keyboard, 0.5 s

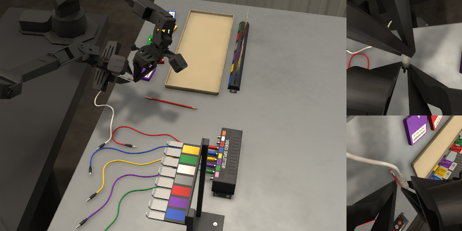R -119 878 1094, 66 68 32, 29 -62 73, 22. L -90 884 1093, -42 89 -17, 41 35 84, 10. Camera 1818, 1 69 73, 100 -2 0

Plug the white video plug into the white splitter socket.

R> d5 f6 w2 L> x10
